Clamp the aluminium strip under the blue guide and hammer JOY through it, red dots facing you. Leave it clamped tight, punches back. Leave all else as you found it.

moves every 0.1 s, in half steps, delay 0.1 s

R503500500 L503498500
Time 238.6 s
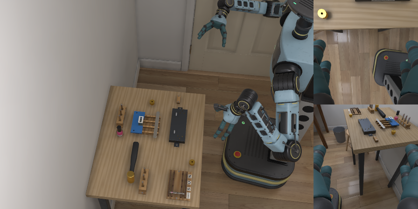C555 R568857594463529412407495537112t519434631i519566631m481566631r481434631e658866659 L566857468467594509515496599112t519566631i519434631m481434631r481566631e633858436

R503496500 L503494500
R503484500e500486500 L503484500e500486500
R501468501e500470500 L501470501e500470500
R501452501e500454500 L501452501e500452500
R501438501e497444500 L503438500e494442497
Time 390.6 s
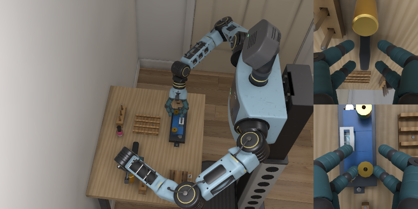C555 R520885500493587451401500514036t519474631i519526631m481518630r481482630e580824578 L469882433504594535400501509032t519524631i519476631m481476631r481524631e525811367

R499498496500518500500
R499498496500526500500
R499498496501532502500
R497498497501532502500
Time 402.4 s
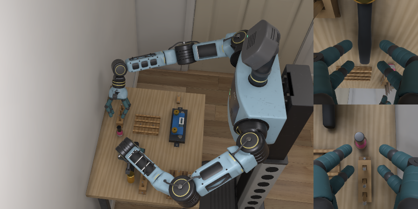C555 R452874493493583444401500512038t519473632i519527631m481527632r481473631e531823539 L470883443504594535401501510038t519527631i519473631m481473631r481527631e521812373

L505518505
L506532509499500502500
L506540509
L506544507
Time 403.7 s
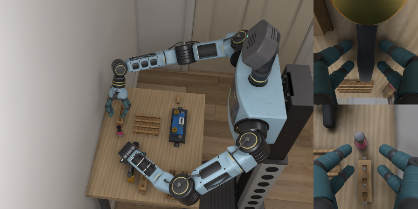C555 R452874493493583444401500512038t519473632i519527631m481527632r481473631e531823539 L471895445503594534401500510038t519527631i519473631m481473631r481527631e522817377

Lm500516496r500484496
Lm500515495r500485495
Lm500515495r500485495
Lr500485495
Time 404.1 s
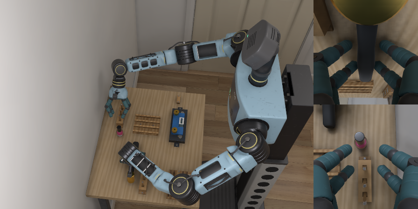C555 R452874493493583444401500512038t519473632i519527631m481527632r481473631e531823539 L471895445503594534401500510038t519527631i519473631m481481631r481520631e522817377

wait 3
L504500507
L504500515
L505500526
L505500532
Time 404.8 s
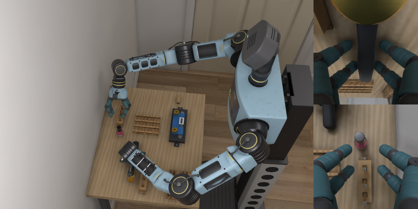C555 R452874493493583445401500512038t519473632i519527631m481527632r481473631e531823539 L471895447503594534401500510038t519527631i519473631m481481631r481520631e522817378

L505500532
L505500528
L505500519
hold
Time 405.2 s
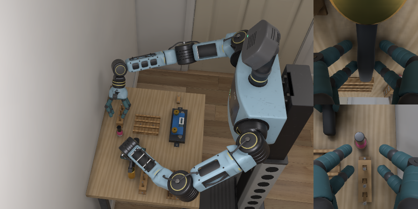C555 R452874493493583444401500512038t519473632i519527631m481527632r481473631e531823539 L471895451503594534401500510038t519527631i519473631m481481631r481520631e521818380

hold
hold
hold
Lm500494500r500506500
Lm500490500r500510500
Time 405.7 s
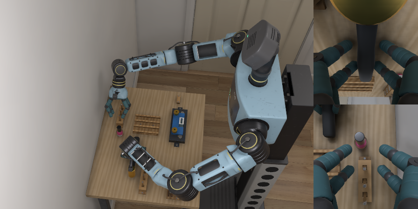C555 R452874493493583444401500512038t519473632i519527631m481527632r481473631e531823539 L471895452503594534401500510038t519527631i519473631m481480631r481521631e521818381

hold
Lm500491499r500508499
Lm500497500r500502500
Lm500501500r500499500
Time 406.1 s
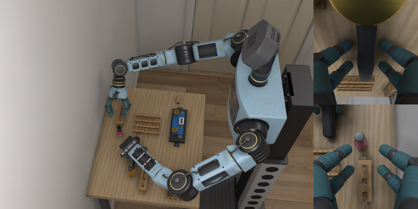C555 R452874493493583444401500512038t519473632i519527631m481527632r481473631e531823539 L471895452503594534401500510038t519527631i519473631m481471630r481529631e521818381

Lr500497500
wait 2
L500500492
L500500484
L499498475
L500498471
